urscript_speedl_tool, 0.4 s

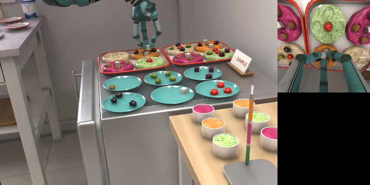R 7 323 1171, 4 100 2, -94 3 35, 14, tips 0 -15 153, 14 8 153, -12 7 152. Base. Camera 1235, -3 41 91, 100 8 0

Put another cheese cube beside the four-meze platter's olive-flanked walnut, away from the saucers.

speedl(in_tool([-0.116, 0.073, 0.004, -0.01, -0.02, -0.53]), a=5)
rq_move(254)
set_thumb([0.000, 0.000, 0.000])
set_index([0.000, 0.000, 0.000])
set_middle([0.000, 0.000, 0.000])
set_base([0.000, 0.000, 0.000])
